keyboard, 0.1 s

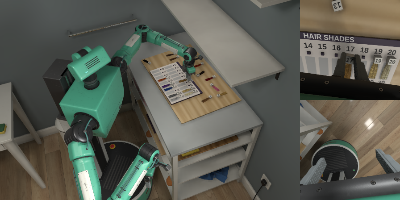R -81 1285 670, 1 100 -1, -29 -1 -96, 110. L 173 1327 1418, -1 100 1, 30 1 -95, 17. Base. Camera 1389, -5 73 68, 100 7 0

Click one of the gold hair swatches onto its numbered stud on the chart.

L> a2 f1 s1 q1 x17
